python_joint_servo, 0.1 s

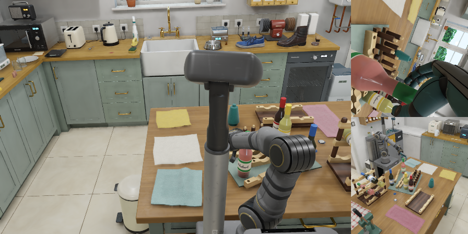R joints -36 -18 -21 141 -99 41 44, 448 -45 210, 35 -79 -50, 91 41 0, 42, tips 13 12 104, 20 67 105, 5 67 105. Torso joints 579. Base. Camera -539 232 908, 86 2 -51, 0 -100 -4
arm.servo_j([-0.633, -0.318, -0.366, 2.457, -1.734, 0.708, 0.761])
arm.gripper.move(0.042)
arm.move_thumb(0.013, 0.012, 0.104)
arm.move_index(0.020, 0.067, 0.105)
arm.move_middle(0.005, 0.067, 0.105)
torso.move(0.579)
base.move(0.000, 0.000, 0.000)

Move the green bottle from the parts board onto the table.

arm.servo_j([-0.634, -0.320, -0.365, 2.458, -1.733, 0.709, 0.759])
arm.gripper.move(0.025)
arm.move_thumb(0.013, 0.022, 0.104)
arm.move_index(0.020, 0.056, 0.105)
arm.move_middle(0.005, 0.057, 0.105)
